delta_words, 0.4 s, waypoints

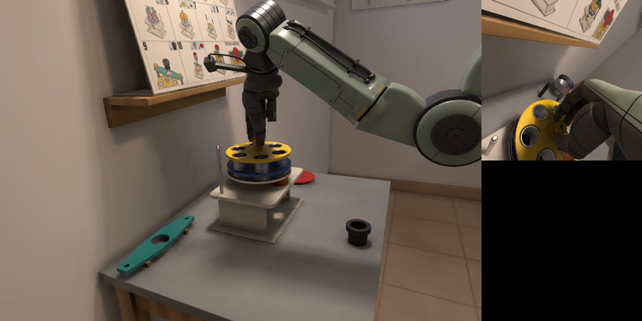R 26 188 719, 0 100 0, 6 0 100, 21, tips 11 37 147, 32 75 150, 7 79 150, -14 52 67. Camera 397, -2 32 95, 100 6 0

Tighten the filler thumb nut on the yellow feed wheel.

R right 1 up 2 tipaway 0 open 7t502496501i500504499m500501500r500499502
